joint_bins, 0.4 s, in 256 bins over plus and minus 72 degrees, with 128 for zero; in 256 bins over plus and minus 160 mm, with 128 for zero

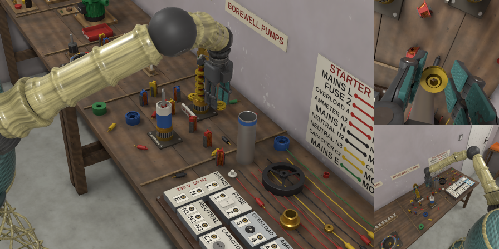R joints 128 36 31 93 -57 -59 -48, 808 -321 163, 1 0 -100, 98 -18 1, 38. Torso joints 639. Base. Camera -387 -1409 1248, 56 58 -59, 72 -70 -1

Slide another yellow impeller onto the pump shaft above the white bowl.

140 127 130 145 128 126 133 65 127 128 128 128
